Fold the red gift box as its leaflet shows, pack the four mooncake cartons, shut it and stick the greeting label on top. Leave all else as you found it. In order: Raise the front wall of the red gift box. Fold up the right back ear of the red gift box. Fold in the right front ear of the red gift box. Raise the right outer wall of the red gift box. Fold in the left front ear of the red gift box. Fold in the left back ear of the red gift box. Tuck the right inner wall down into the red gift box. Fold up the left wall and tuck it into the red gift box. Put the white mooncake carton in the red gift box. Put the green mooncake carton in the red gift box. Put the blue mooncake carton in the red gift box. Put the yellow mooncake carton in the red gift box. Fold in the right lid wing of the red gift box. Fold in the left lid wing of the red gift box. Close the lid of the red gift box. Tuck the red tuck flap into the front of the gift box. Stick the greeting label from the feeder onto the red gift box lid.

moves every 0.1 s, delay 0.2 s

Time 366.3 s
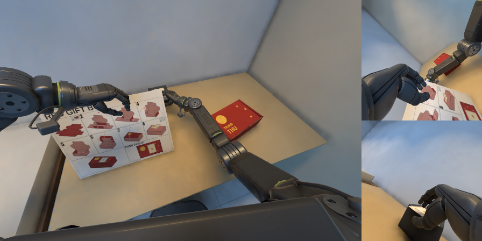C552 R472624382428564528454426549031t513518604i518561606m503561606r490562602l477563592e545608292 L455570314528594520424534445013t512473604i517448605m504448605r490447602l477445592e371559247 E494552

hold
hold
hold
hold
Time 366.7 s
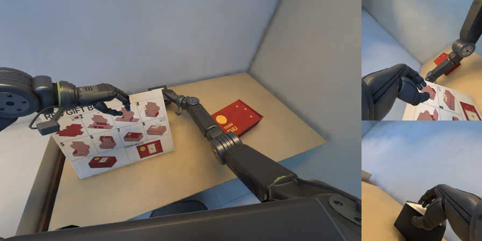C553 R470626387428563528454426548031t513518604i518561606m503561606r490562602l477563592e539601297 L455570314528594520424534445013t512473604i517448605m504448605r490447602l477445592e372559246 E494552

hold
Rt500505501i500494500m500494500r500495500l500497500
hold
Rt500505500i500494500m500494500l500497500
Rt500506500i500494500m500494500r500496500l500496500
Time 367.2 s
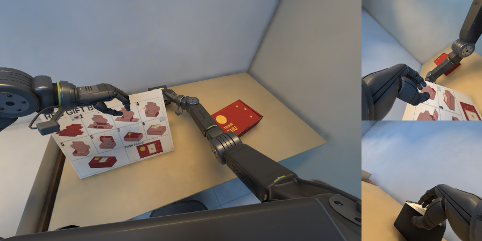C552 R470626387428563529454426549026t513520605i518558606m503559606r490559602l477561592e539601298 L455570314528594520424534445013t512473604i517448605m504448605r490447602l477445592e371559247 E494552

Rt500506500i500494500m500494500r500496500l500496500
Ri500494500m500494500r500496500l500495500
Rt500506500i500494500m500499499r500496500l500494500
Rt500503500i500494500r500496500l500494500
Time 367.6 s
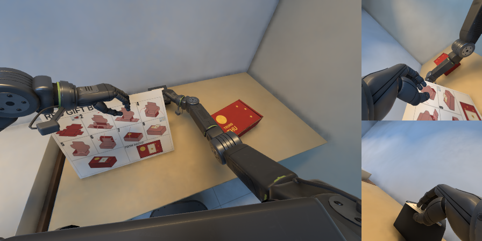C552 R470626387428563529454426548013t513527605i518551606m503553606r490554602l477557592e539601298 L455570314528594520424534445013t512473604i517448605m504448605r490447602l477445592e371559247 E494552

Rt499501499i500493499r500496500l500494500
Rt500510497i500494498m500495499r500499499l500492500
Rr500498499
hold
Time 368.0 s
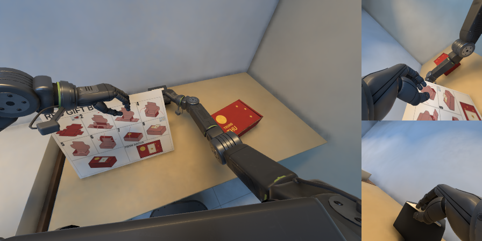C552 R470625387428563529454425548009t513528605i518547606m503552605r490552602l477550592e539601298 L455570314528594520424534445013t512473604i517448605m504448605r490447602l477445592e371559247 E494552

Rt500507498i499494497m500495498r499500500
Rt500505499i499493497l500498499
hold
Rt500504499r501500500
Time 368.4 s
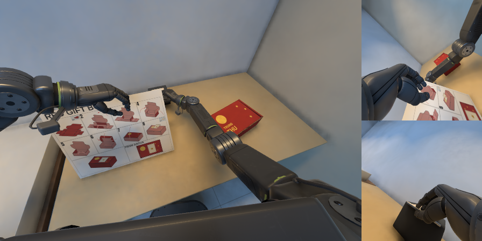C552 R470625388428563529454425548004t513533604i518548606m503552606r489551602l477545592e539601298 L455570314528594520424534445013t512473604i517448605m504448605r490447602l477445592e371559247 E494552

R501501498t500506498i499493497m500494498
R503500492t500507498i499492497
R505499485t500507497i499491497m501494497
R508498479t501507498m501493497
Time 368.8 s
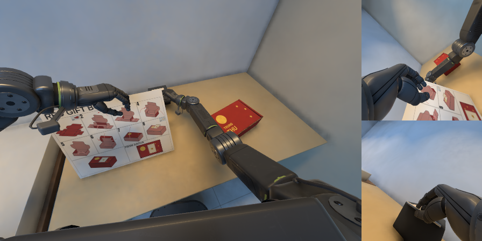C552 R470625387428563529454425548004t513533604i517547606m503551606r490551602l477544592e539601298 L455570314528594520424534445013t512473604i517448605m504448605r490447602l477445592e371559247 E494552

R510495475i500490496
R510488475t503508497m500496499
R508480477t503510496i500493497m500496499
R505469483t503512496r500499500
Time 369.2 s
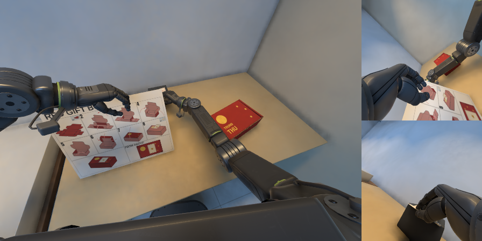C552 R472624382428563529454425548000t512534604i517543604m504548604r490551602l477543591e545607293 L455570314528594520424534445013t512473604i517448605m504448605r490447602l477445592e371559247 E494552

R502459490t503512495i499493497e526494506
R501452496t503513495i499492497m500497499
R500449501t503514494i499490496r500499500
R499448503t503514494m500496499r500498500
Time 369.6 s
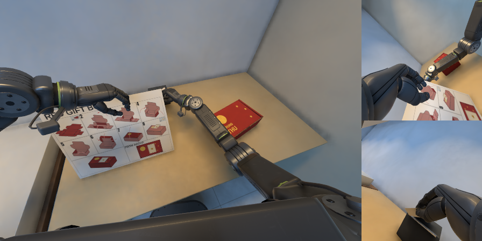C552 R473614377429564529454426549000t512536603i517543604m504547604r490551602l477543591e554609291 L455570314528594520424534445013t512473604i517448605m504448605r490447602l477445592e371559247 E494552

R499450503t503516493i499489495m500496498
R500463502t504517492i499488495m500495498r500498499
Rt504518492r500498499
R501491499i499487494
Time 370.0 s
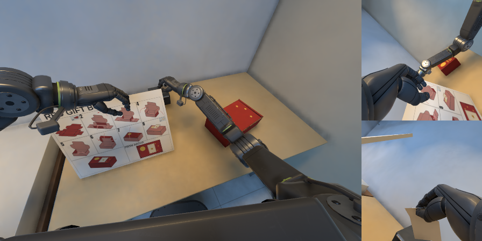C552 R473598378428563529454426549000t512536603i517543605m503546604r490549602l477543591e558603296 L455570314528594520424534445013t512473604i517448605m504448605r490447602l477445592e371559247 E494552

hold
hold
Rt502519491m500495498
R510499497499499501500
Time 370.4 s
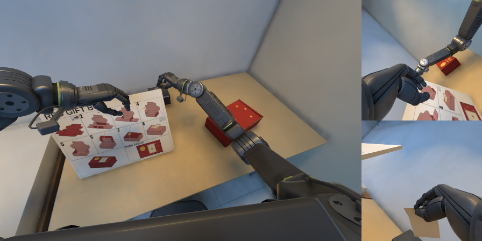C552 R473595378428563529454426549000t514535604i523541604m503546605r490549601l477543591e559602298 L455570314528594520424534445013t512473604i517448605m504448605r490447602l477445592e371559247 E494552

R528499493496499503500
R544499489494499505500
R554499487493498506500t503521490i494487493m501494497
R557499486493498506500t503524487i493485492m501493496r500498499l500499500
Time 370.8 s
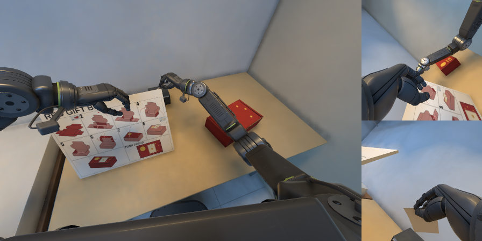C552 R477595377427563527455426550000t514535604i523541604m503546605r490549601l477543591e561602297 L455570314528594520424534445013t512473604i517448605m504448605r490447602l477445592e372559247 E494552

R558499486493498506500t504527486i495483491m501492496
R558499486493498506500t506527485r500498499
R558499486492497506500l500499500
R558499486492497506500i498481490m501492496
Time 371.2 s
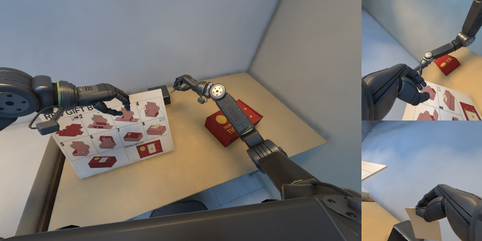C552 R495594373423560521459427555000t512536603i518543605m503545604r490548601l477543591e573605291 L455570314528594520424534445013t512473604i517448605m504448605r490447602l477445592e371559247 E494552

R558499487492497506500e530498481
R558499486492497506500
R557499486492498506500
R557499486493498506500
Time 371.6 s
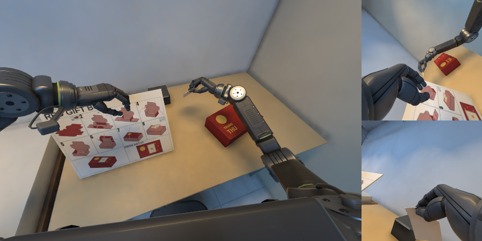C552 R513594369418556513462430561000t513537603i518543605m504545604r490547601l477542591e583605284 L455570314528594520424534445013t512473604i517448605m504448605r490447602l477445592e371559247 E494552

R557499486493498506500
R558499486493497506500
R558500486492497506500i497480489l500499500
R558500486492497507500
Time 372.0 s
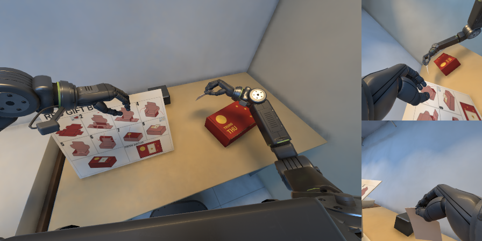C552 R529594365415552508465433565000t513537603i518543605m504545604r490547601l477542591e592605277 L455570314528594520424534445013t512473604i517448605m504448605r490447602l477445592e371559247 E494552

R558499487492498507500e520490488
R558499486492498506500
R558499486492498506500
R558499486493498506500
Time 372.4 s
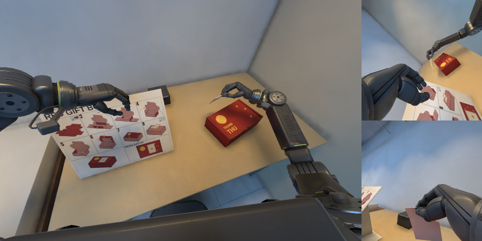C552 R550594360411546501468437570000t513537603i518543605m504545604r490547601l477541591e598603272 L455570314528594520424534445013t512473604i517448605m504448605r490447602l477445592e371559247 E494552

R557500486493498506500
R547500488494498505500
R530499492
hold
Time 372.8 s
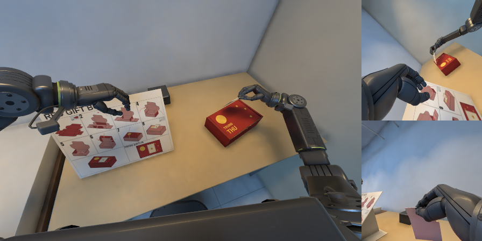C552 R566594356408540496471440574000t513537603i518543605m504545604r490547601l477541591e603599269 L455569314528594520424534445013t512473604i517448605m504448605r490447602l477445592e371559247 E494552

R505499498t505523488i498481490l500499500
Rt504517492i498484492m499494497r500500501
hold
Ri499485493m500495497
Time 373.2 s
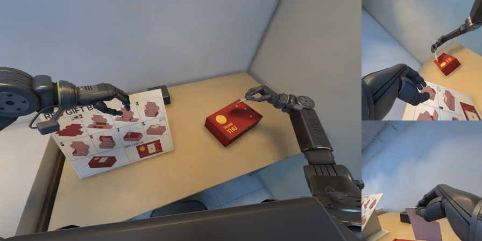C552 R574594354408537494471442576000t513536603i518543605m504545604r490547601l477540592e605597269 L455570314528594520424534445013t512473604i517448605m504448605r490447602l477445592e371559247 E494552

Rr500499500
R499500499
R498500500
hold
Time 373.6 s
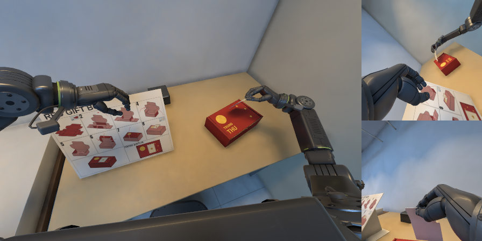C552 R574594354408538493471442576000t513536603i517543605m504545604r490547601l477540591e605597269 L455570314528594520424534445013t512473604i517448605m504448605r490447602l477445592e371559247 E494552

hold
hold
hold
R495500503500498500500
R492502508500496500500
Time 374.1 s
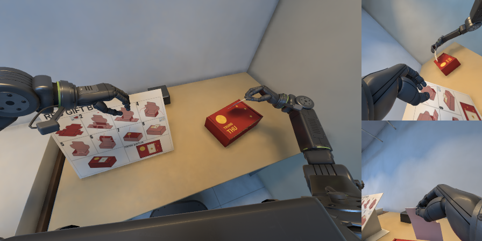C552 R573594354408538493471442576000t513536603i517543605m504545604r490547601l477540591e604598269 L455570314528594520424534445013t512473604i517448605m504448605r490447602l477445592e371559247 E494552

R492510508e495495514
R496517504e499496508
R503521495t505519491i499484492m500494497r500498499e503498498
R509521488t505517493i499485493
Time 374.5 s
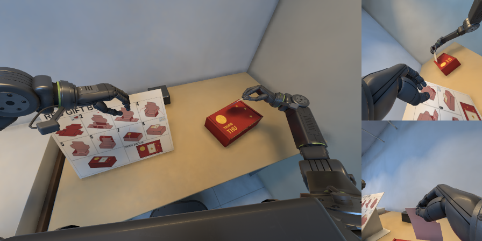C552 R571596357408537490469442575000t513536603i517543605m504545604r490547601l477540591e603597273 L455570314528594520424534445013t512473604i517448605m504448605r490447602l477445592e371559247 E494552

R514520483r500499500
R515521481499500500500t505517492m500495497
R514522480
R513524481e507499488
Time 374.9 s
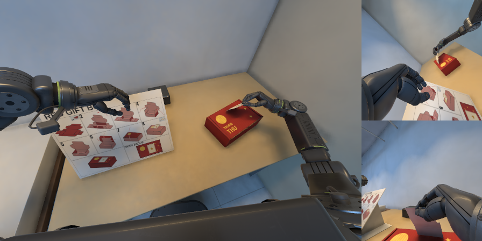C552 R574603353408537490469442575000t513535604i518543605m503544604r490546601l477540591e604597271 L455570314528594520424534445013t512473604i517448605m504448605r490447602l477445592e371559247 E494552

R511525482e509495490
R509525483e509493492
R507524486e507493495
R504521488e506493498
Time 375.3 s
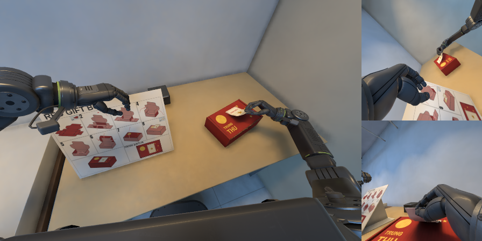C552 R578611348408537490469443576000t513535604i518543605m503544604r490546601l477540591e606597267 L455570314528594520424534445013t512473604i517448605m504448605r490447602l477445592e371559247 E494552

R502514493e504495499
R501507496e502497500
Ri498485492r500498499
Rt504520491i498483491m501494497
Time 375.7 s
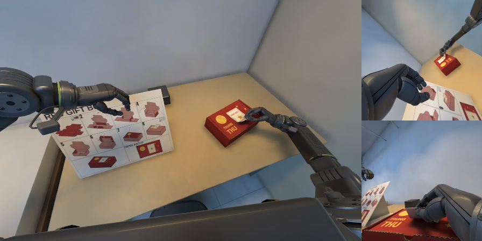C552 R580617344408537490469442576000t514536604i518543605m503545604r490546602l477540592e608595265 L455570314528594520424534445013t512473604i517448605m504448605r490447602l477445592e371559247 E494552

Rt504523489i498481490m501493497r500497499
Rt505526486i498480489m501492496
R498501501r501496499
R495502505t505525487l501499499
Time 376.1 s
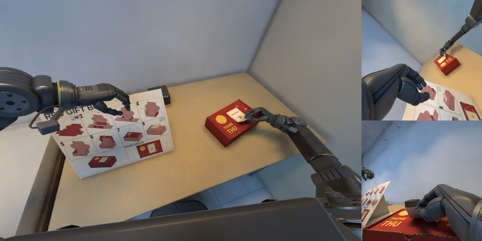C552 R580617344408537490469442575000t513536604i517543605m503545604r489546602l477540592e609595266 L455570314528594520424534445013t512473604i517448605m504448605r490447602l477445592e371559247 E494552

R494502507
hold
Ri498478488r500498499
hold
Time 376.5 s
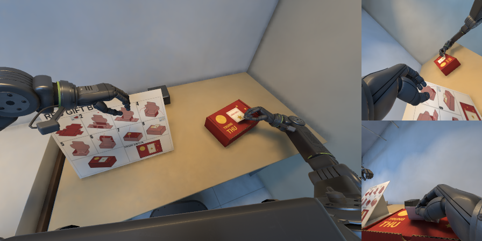C552 R579618346408537490469442575000t514537604i518544606m504544604r490543601l478539591e608595267 L455569314527594520424534445013t512473604i517448605m504448605r490447602l477445592e371559247 E494552

hold
hold
R502499499t501513495i499487495m500497499
R505499498500501500500t500499500i499500500m500499500e503495501
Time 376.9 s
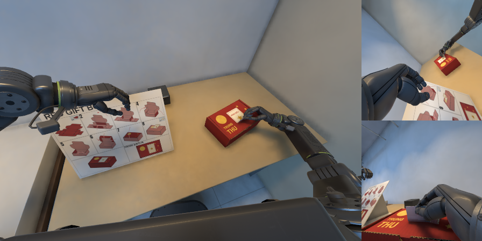C552 R578618346408537490468443576000t515537604i518545606m504543603r490542600l478539591e607595267 L455569314528594520424534445013t512473604i517448605m504448605r490447602l477445592e371559247 E494552

R505498498i500501500m500501500r500501500l500501500e504494500
R504498499t500499500i499501500m500502500r500502500l500502500
R502497499501500498500t500498499i500502499m500502499r500503500l500503500
R500497499502499495500t500498500i500503500m500503500r500504500l499503500
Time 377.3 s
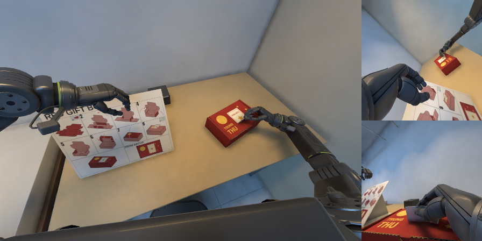C552 R580618346408537490469443576000t515535604i518547606m504544604r490542600l478540591e608595267 L455570314528594520424534445013t512473604i517448605m504448605r490447602l477445592e371559247 E494552

R498498499504497489500t498490500i500510500m500509501r500508501l499513501
R497498499506496484500t497482500i500513500m500512501r500513502l498517501
R497498499507496483500t497474499i500515499m500516501r500516502l500518501
R497499498506496484500t497469498i500517499m500517501r500518501l498519501
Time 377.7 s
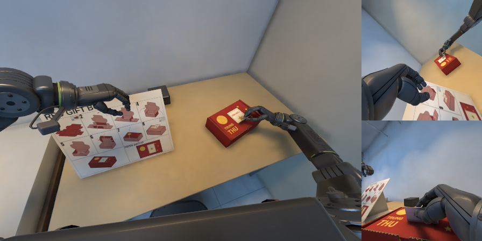C552 R580618346411544490464443574009t515530604i518552606m504550604r490549601l477548591e609593267 L455570314528594520424534445013t512473604i517448605m504448605r490447602l477445592e371559247 E494552

R497500498506497486500t496473497m500515501l499515500
R497499498505497487500t498481497r499510500l501509500
R497499498505497487500t499490498l502505499
R497500497505497487500
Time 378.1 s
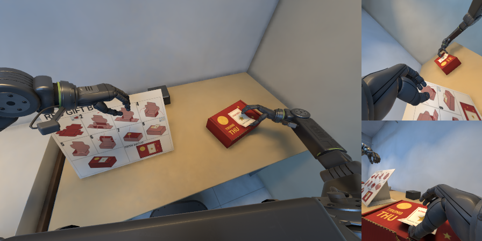C552 R579618346420560490451446568058t512500602i518570605m504569605r490568602l475571592e612590266 L455570314528594520424534445013t512473604i517448605m504448605r490447602l477445592e371559247 E494552

R497501497505497487500t498498500
R497501497505497487500t498500500r500501500
R498501497505497487500
R497501496505497487500t497501500
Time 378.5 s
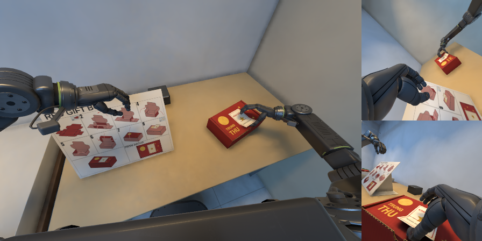C552 R578618346430571491441451564062t513498602i518572605m504572605r489572602l477574592e614586265 L455570314528594520424534445013t512473604i517448605m504448605r490447602l477445592e371559247 E494552

R498500496505497488500t497501500
R498500496505497488500e508486496
R497500496505497487500t497500500
R497499496505497487500t497500500
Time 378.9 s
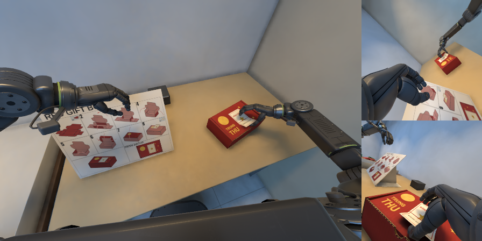C552 R578619345442581493432457559058t513501602i518572605m504572605r489572602l477574592e616583264 L455570314528594520424534445013t512473604i517448605m504448605r490447602l477445592e371559247 E494552

R497499496506497487500
R497499496506497488500t499501500
R497499496505497488500
R496499496505497487500
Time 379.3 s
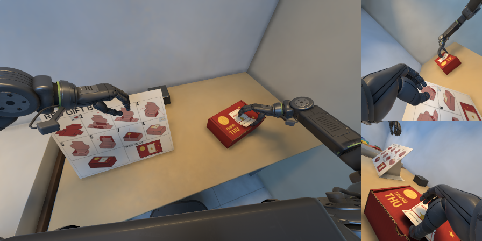C552 R577619344455589496424464554058t510502603i518572605m504572605r489572602l477574592e619578263 L455570314528594520424534445013t512473604i517448605m504448605r490447602l477445592e371559247 E494552

R496499496505497487500t502501500
R496500496505497487500t502503502
R497500496505497488500t502504502
R497500496505497488500
